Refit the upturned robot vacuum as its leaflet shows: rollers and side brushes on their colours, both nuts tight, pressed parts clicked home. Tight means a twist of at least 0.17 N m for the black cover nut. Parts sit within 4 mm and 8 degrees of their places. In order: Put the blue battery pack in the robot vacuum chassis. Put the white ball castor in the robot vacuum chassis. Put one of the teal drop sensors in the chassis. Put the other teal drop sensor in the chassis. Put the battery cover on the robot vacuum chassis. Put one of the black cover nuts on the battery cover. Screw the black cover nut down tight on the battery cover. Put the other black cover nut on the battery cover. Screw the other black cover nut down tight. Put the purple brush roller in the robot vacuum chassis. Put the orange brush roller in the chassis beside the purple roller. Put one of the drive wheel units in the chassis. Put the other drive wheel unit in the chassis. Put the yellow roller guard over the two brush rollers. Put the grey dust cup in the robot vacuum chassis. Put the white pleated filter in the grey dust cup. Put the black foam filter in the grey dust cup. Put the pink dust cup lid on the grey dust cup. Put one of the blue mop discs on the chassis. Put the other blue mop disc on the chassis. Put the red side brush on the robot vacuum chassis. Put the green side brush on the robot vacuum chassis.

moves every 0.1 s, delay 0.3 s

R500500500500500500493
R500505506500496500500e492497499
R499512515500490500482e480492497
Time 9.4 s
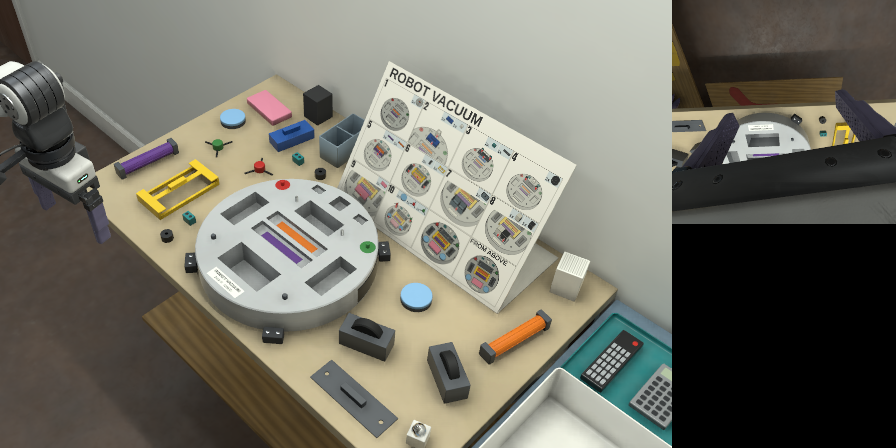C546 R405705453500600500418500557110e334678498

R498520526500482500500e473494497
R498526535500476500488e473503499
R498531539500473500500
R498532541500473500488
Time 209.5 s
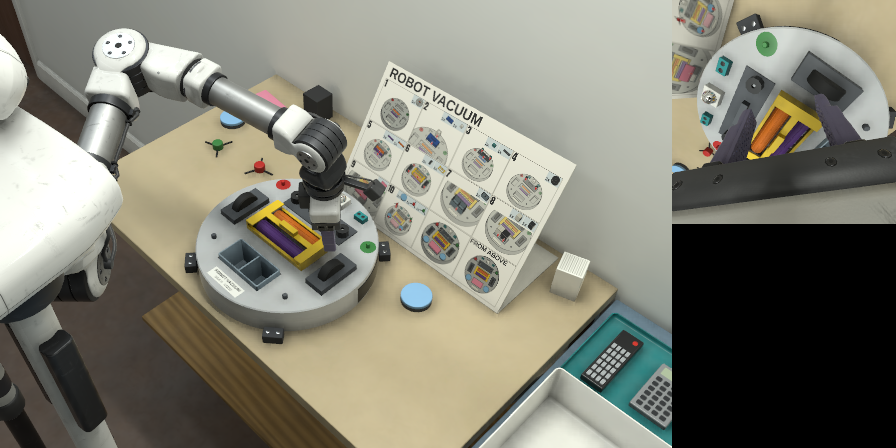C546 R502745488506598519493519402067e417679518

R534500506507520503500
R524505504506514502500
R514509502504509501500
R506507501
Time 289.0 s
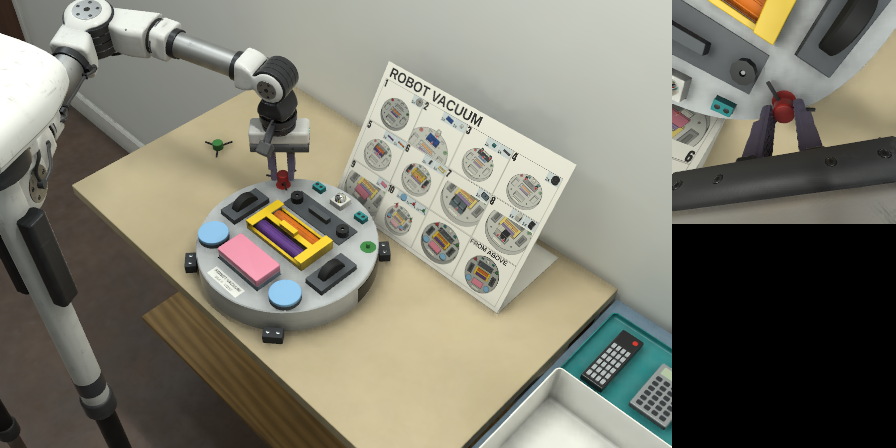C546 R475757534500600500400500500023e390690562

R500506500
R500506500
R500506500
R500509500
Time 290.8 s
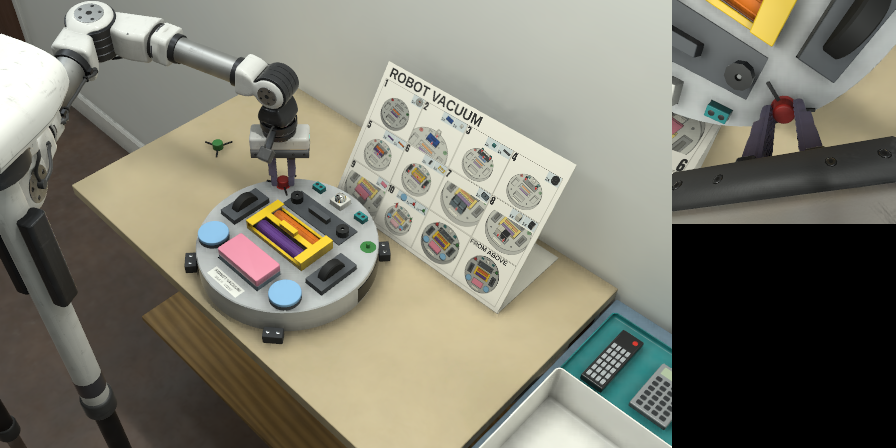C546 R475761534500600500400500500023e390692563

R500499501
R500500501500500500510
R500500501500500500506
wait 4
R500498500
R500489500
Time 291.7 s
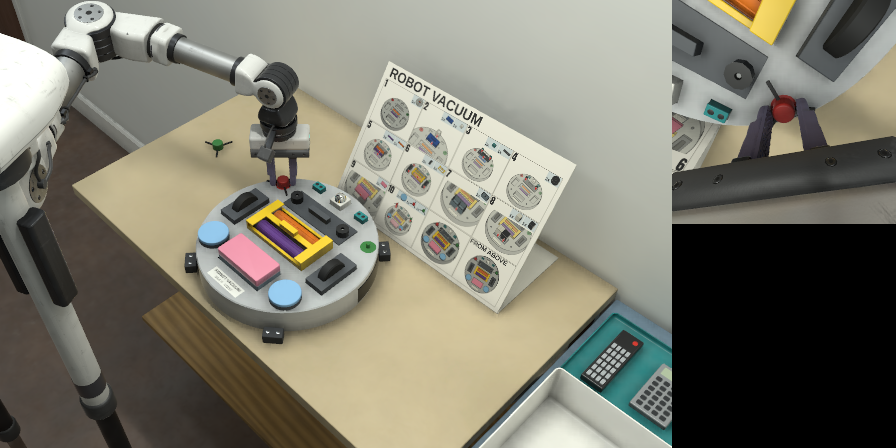C546 R475761535500600500400500500028e390692563

R498479502500500500508
R489477513
R478482525500500500513
R472493534
R469504537
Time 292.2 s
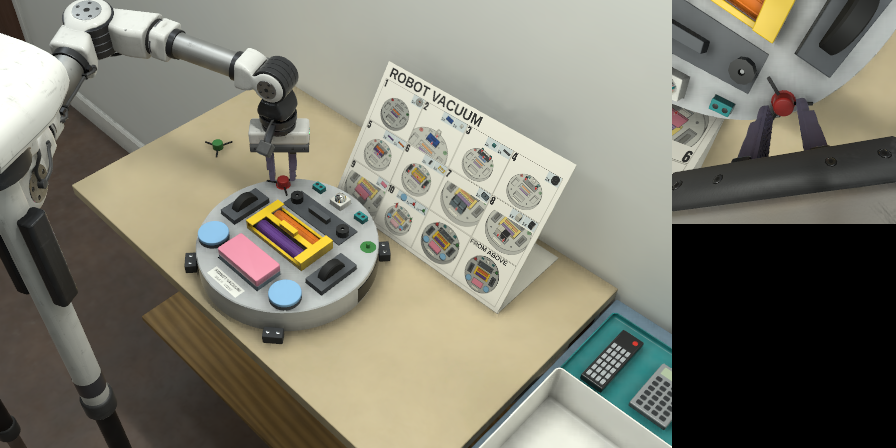C546 R475756535500600500400500500029e390690563

R468509538
R468510539500499501500
R468511539
R468512538500500500503
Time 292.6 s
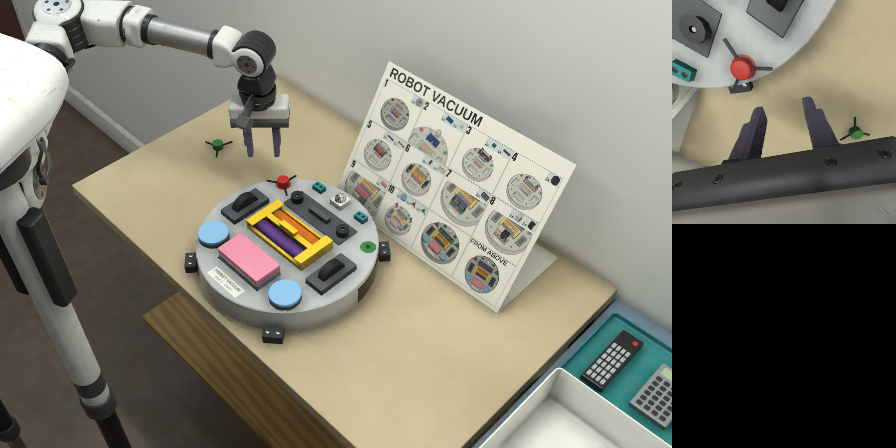C546 R464752548500600500400500500042e375688564

R468512538
R469512537501499500500
R473514533
R479516526
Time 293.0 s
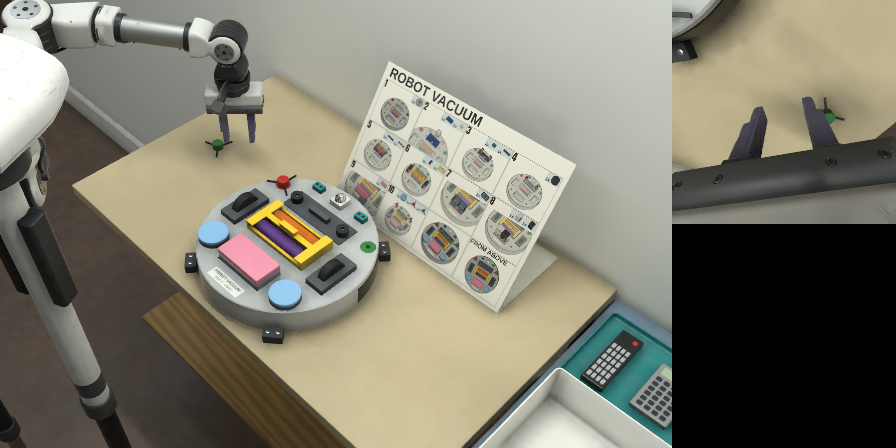C546 R450757564500600499400500499042e360691563

R487516516
R493514508
R498508503
hold
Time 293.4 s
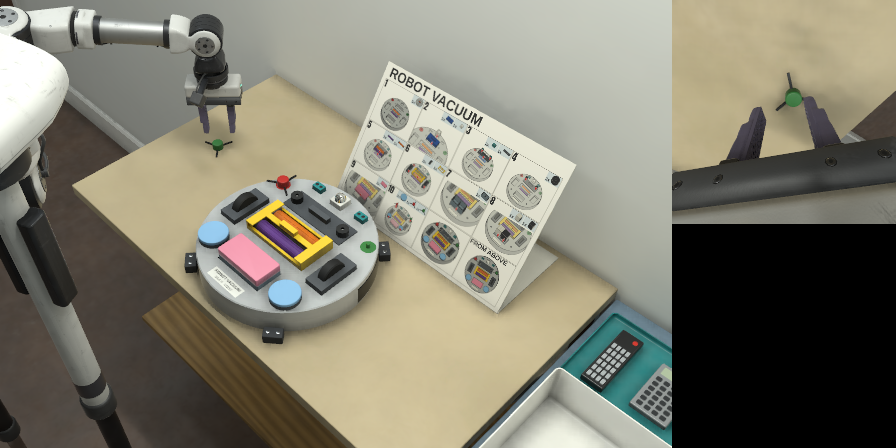C546 R438763578500600500400500499045e350695562

R500501500
hold
hold
hold
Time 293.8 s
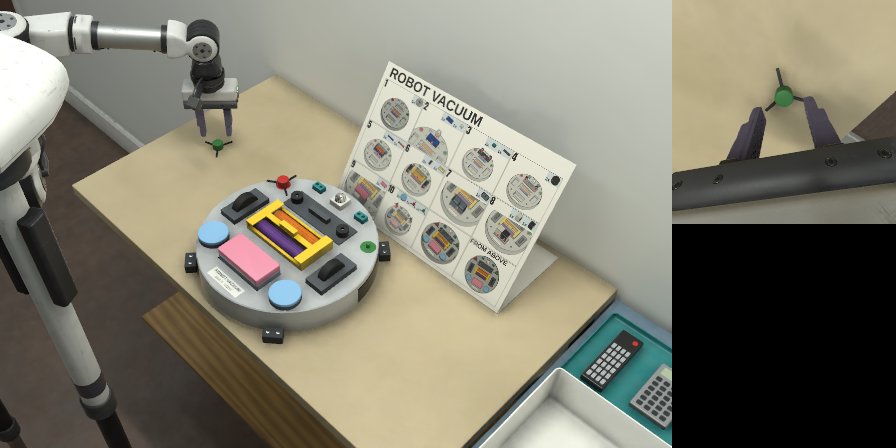C546 R436767580500600500400500499045e348697562

R500508498
R500517497
R500519498
R500515499
R500508500
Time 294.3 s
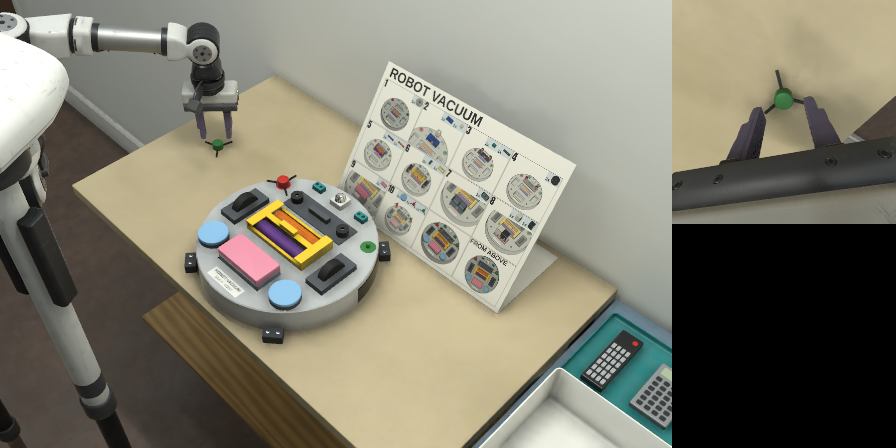C546 R436770580500600500400500498045e348697562

hold
hold
R500500500500499500467
hold
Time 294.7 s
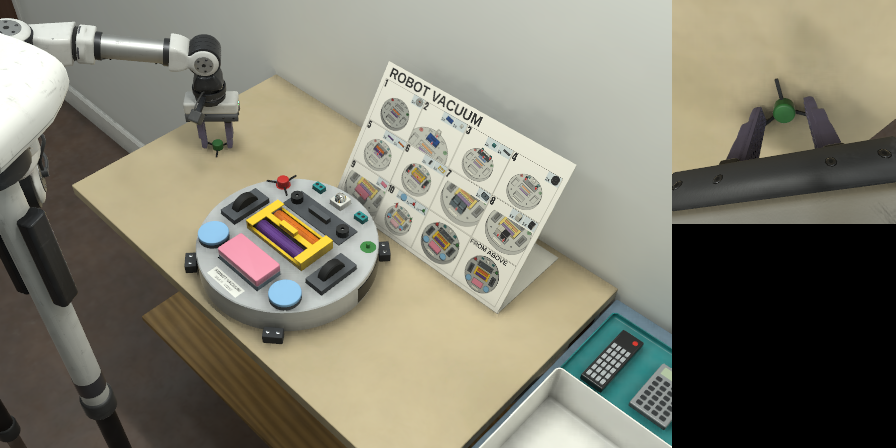C546 R436775579500600500400500499045e349700562

hold
hold
hold
hold
R500498499
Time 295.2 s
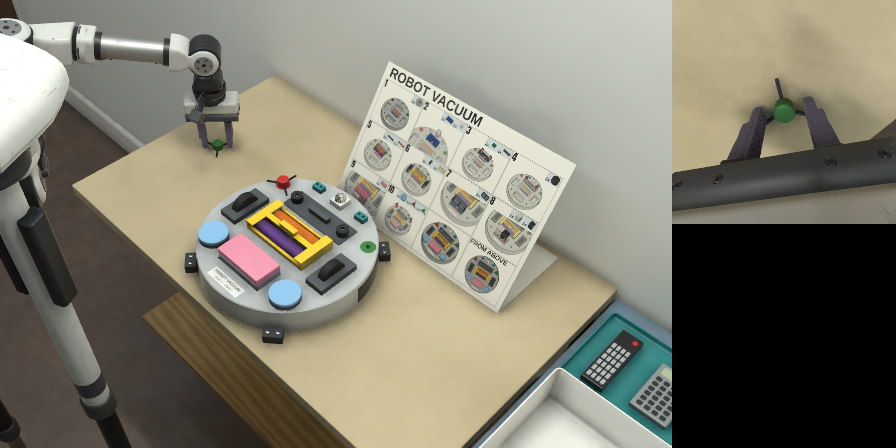C546 R436775579500600500400500498036e349700562

R501488498
R504477496
R513473485500499500500
R524474473500498500500
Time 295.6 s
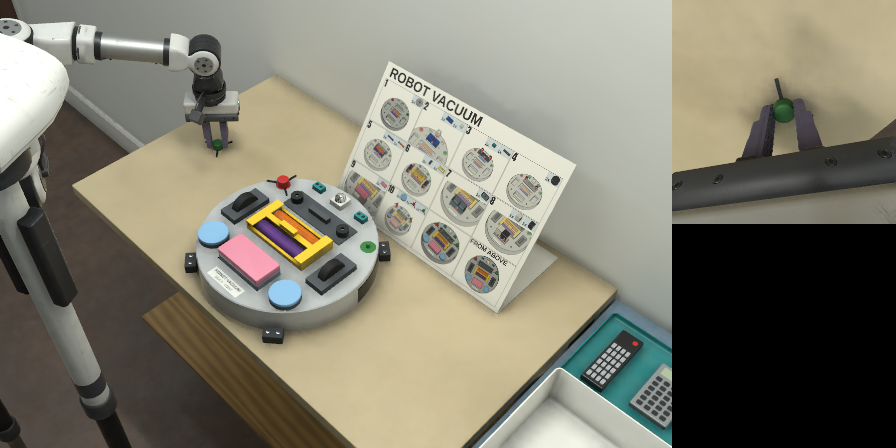C546 R436775579500600500400500498023e349700562

R530477467500498501500
R532479465499498500500
R533481463499497500500
R534482463500497500500
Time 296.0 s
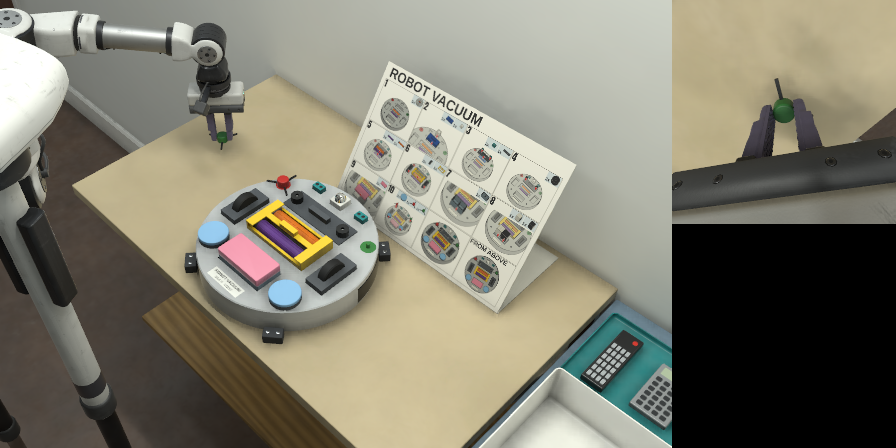C546 R442764573500600500400500496023e353695563

R534484463500497500500
R534486462500497499500
R534489462500497499500
R535491461499497500500
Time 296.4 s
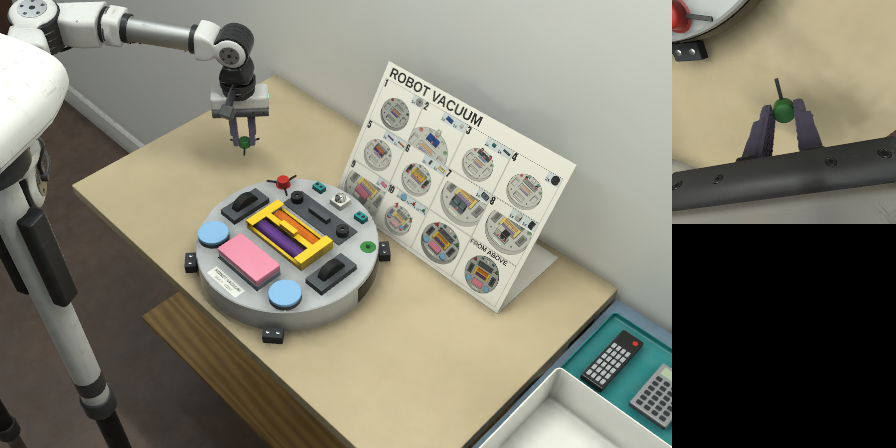C546 R456756558499600500400499492023e367690564

R535494461499497500500
R535496461500497500500
R535497461500497499500
R535498461500497499500
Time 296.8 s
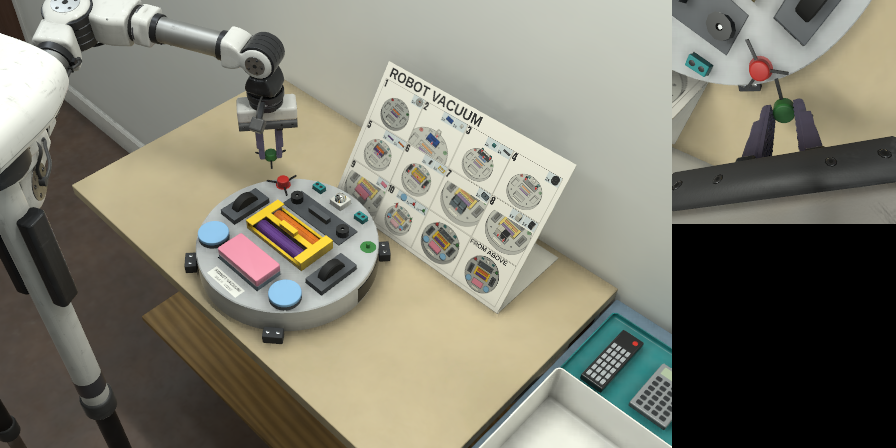C546 R471750542500600500401499487023e384686563

R535499461500497499500
R535500461500497500500
R535500461500497500500
R535500461500497499500
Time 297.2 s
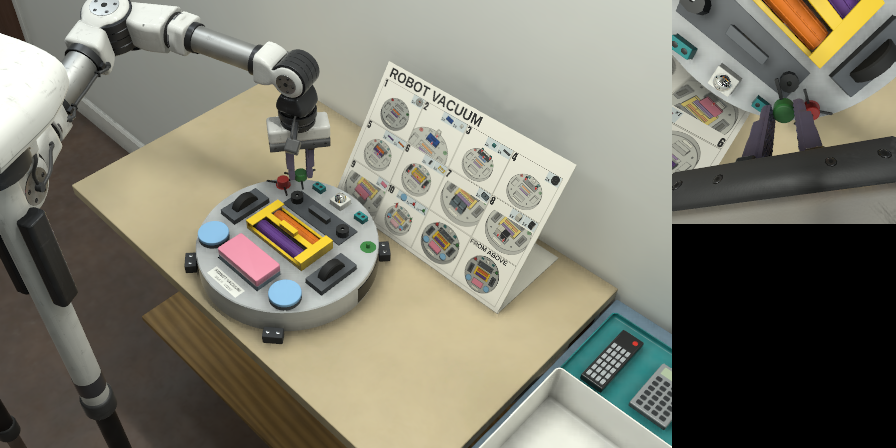C546 R487749525500600500401500483023e403685558

R535500461500497499500
R534501462
R530507466500498499500
R524512473500498499500
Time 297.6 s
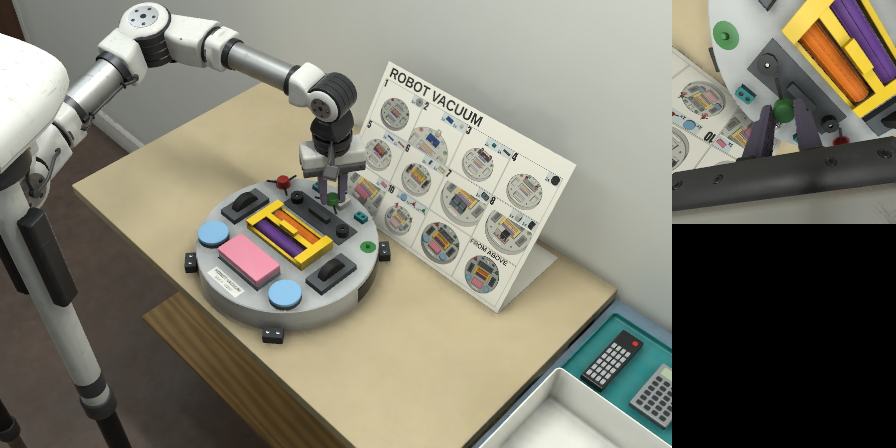C546 R502749508499600500402499478023e422686548

R515515485
R507515494
R502510499
hold
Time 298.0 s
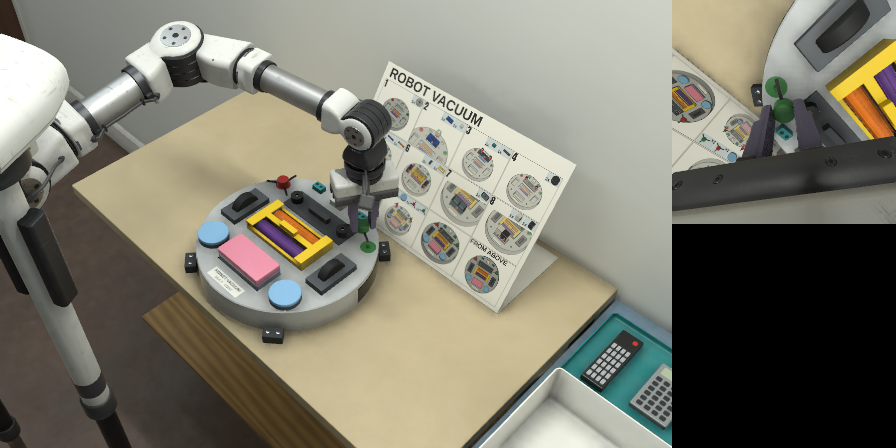C546 R515752494499600500403499475023e436688537

R499500500500499500500
hold
R500500500
hold
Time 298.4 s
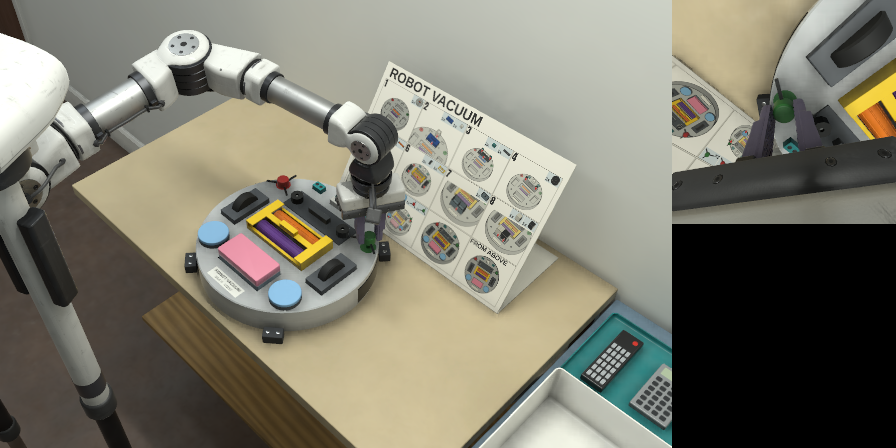C546 R517756492500600500403500475023e438690535

R500502500
R500504501
R500505501500500501500
R500504501
R499505500
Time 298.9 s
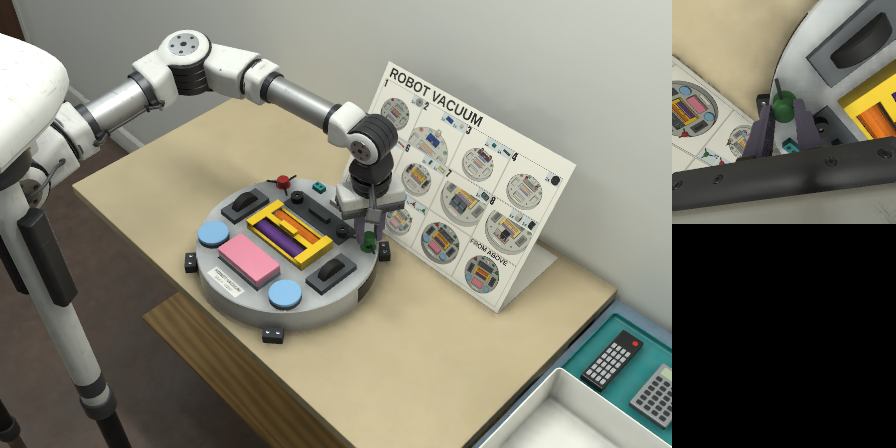C546 R517757492500600500403500474023e438690535

R499506500
R500506500
R501505500
R500505500
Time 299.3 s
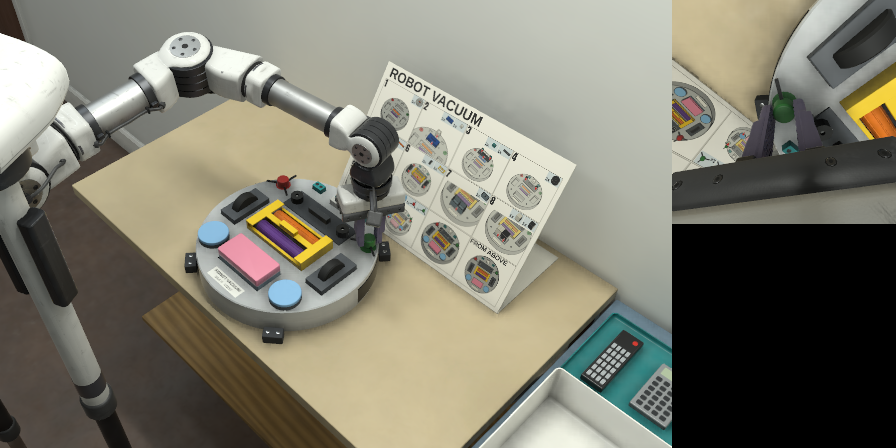C546 R517759493499600500403499474023e439692535

R500506500
R500509500
R500511500
R500514500
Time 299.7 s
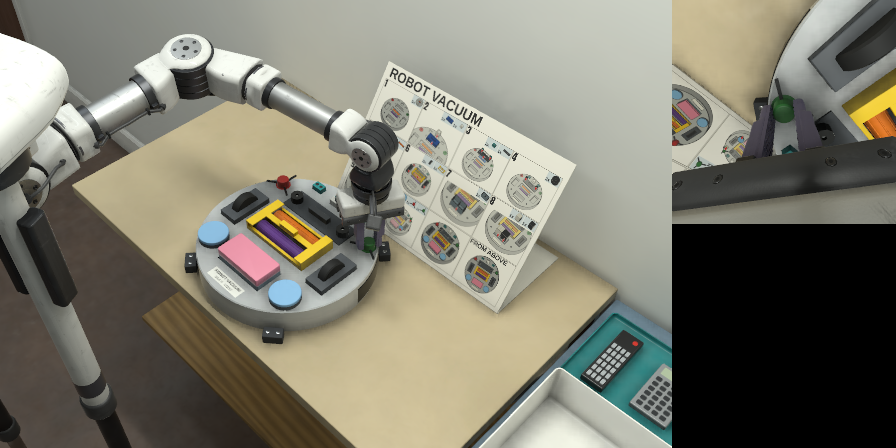C546 R517760493499600500403499474023e439692535

R500515501
R501501500
hold
hold
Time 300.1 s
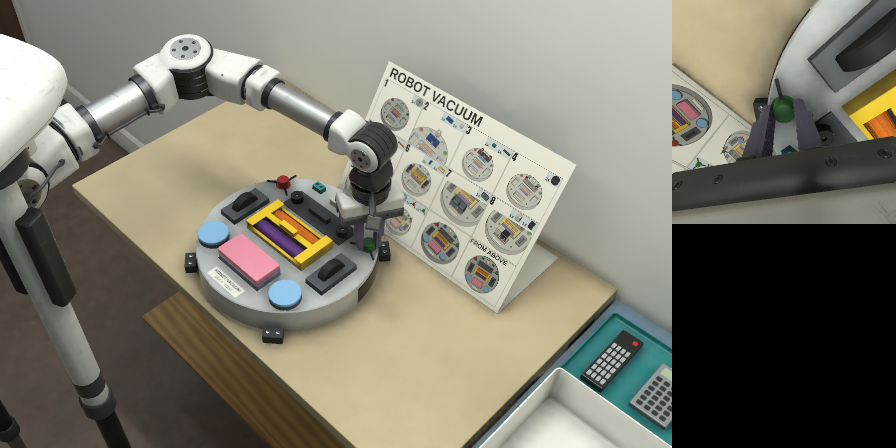C546 R517761493499600500403499474023e439693535

hold
hold
hold
R500499500
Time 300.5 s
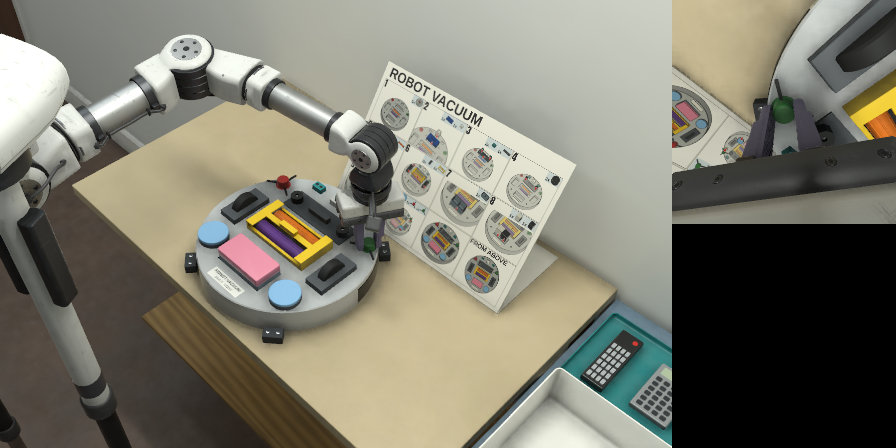C546 R517761493499600500403499474023e439693535

R500498500
hold
hold
R500499500
R500499500500500500510
R500500500499500500506
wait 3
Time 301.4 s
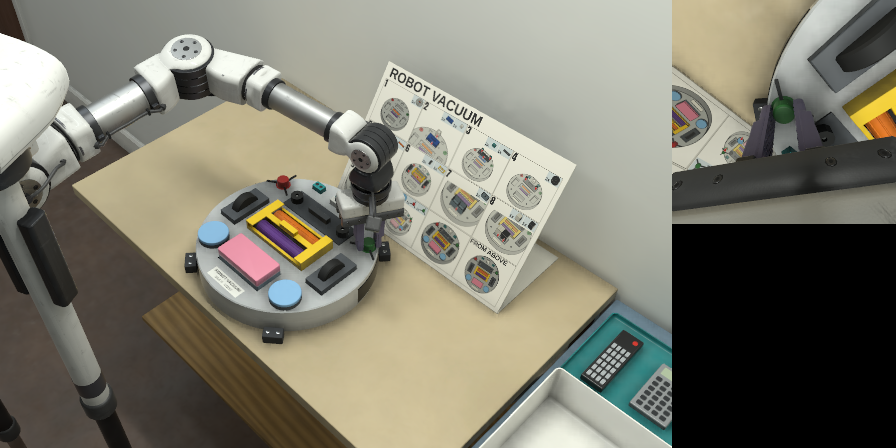C546 R517761493499600500403499474023e439693536

hold
R500498500
R500487499
R499475496500500500512
R494465486
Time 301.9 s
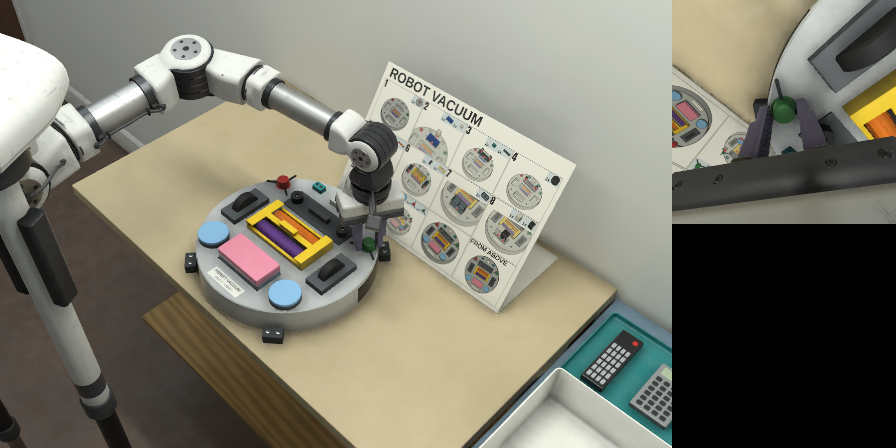C546 R517761493499600499403499474029e438693536

R489461476500500500526
R487460468
R486463465500500500537
R486467467
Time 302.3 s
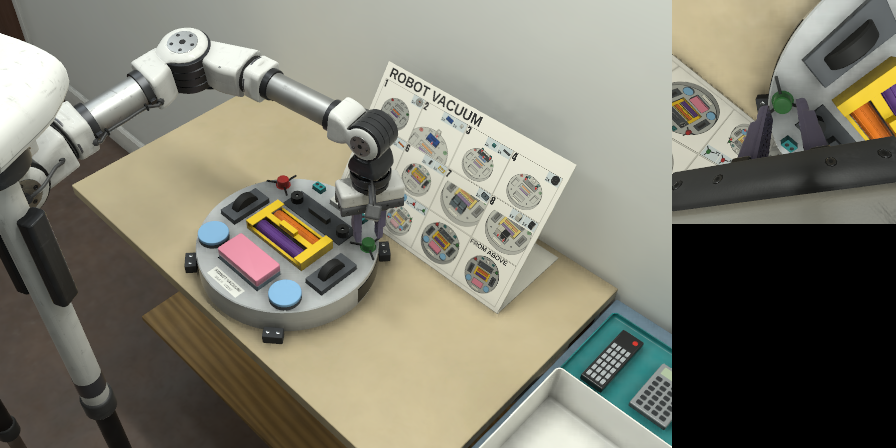C546 R516751490499600499403499474029e438688535

R488471472500500500513
R492479479
R495486486
R497493493
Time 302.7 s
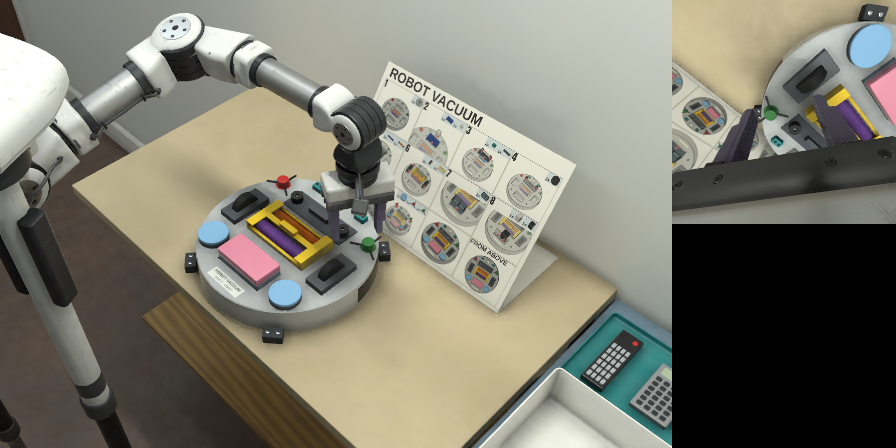C546 R510735476500600500403500474066e439679531

hold
hold
hold
hold
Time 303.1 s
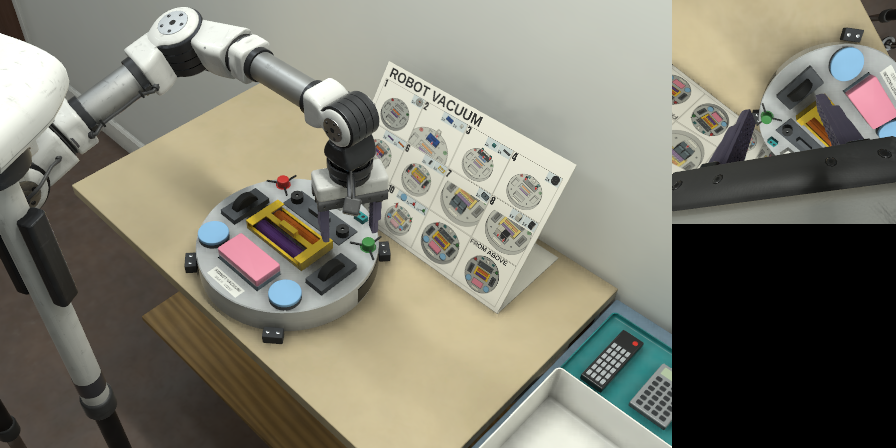C546 R508728470500600500403500474070e440675528

hold
hold
hold
hold
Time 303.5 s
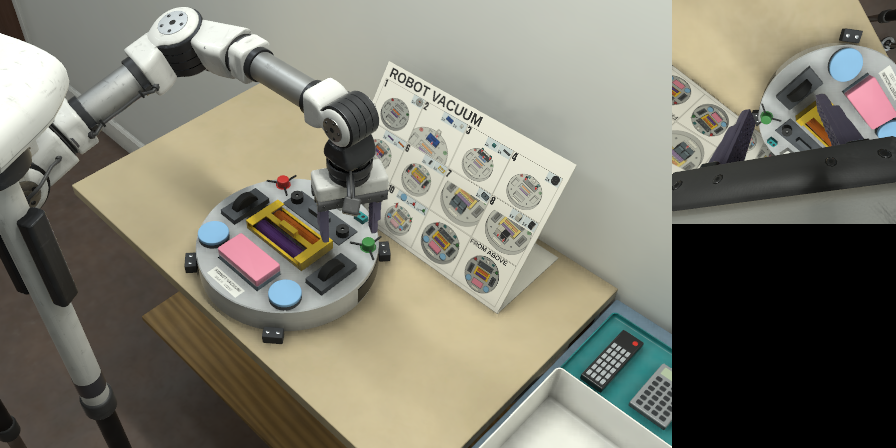C546 R508728469500600500403499474070e440675528

hold
hold
hold
hold
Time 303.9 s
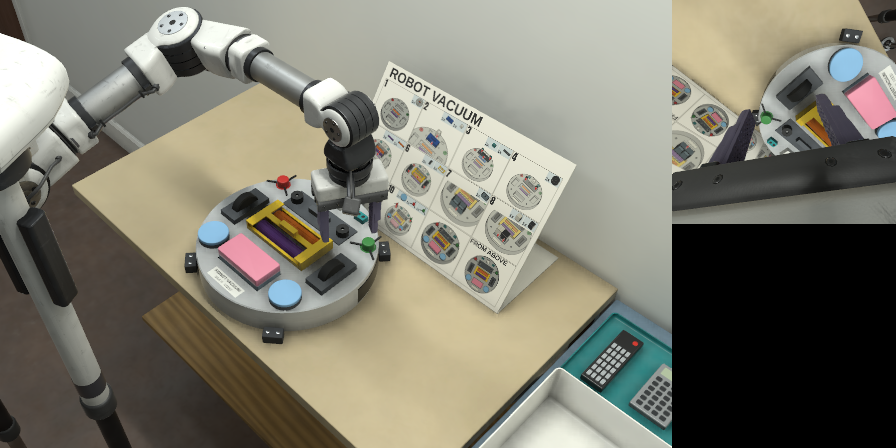C546 R508728469500600500403499474070e440675528

done
